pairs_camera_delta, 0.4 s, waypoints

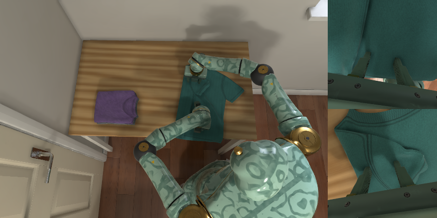R 166 -157 1309, 3 32 95, 99 14 -8, 50. L 169 97 1228, 3 31 95, 99 14 -8, 51. Base. Camera 2015, -3 -31 -95

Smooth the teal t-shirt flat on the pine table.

R: position x=-19 y=-4 z=+3 rotation rx=+0.0 ry=-1.4 rz=-3.6 | L: position x=-1 y=-1 z=+2 rotation rx=-0.1 ry=-1.1 rz=-3.4 grip=-4
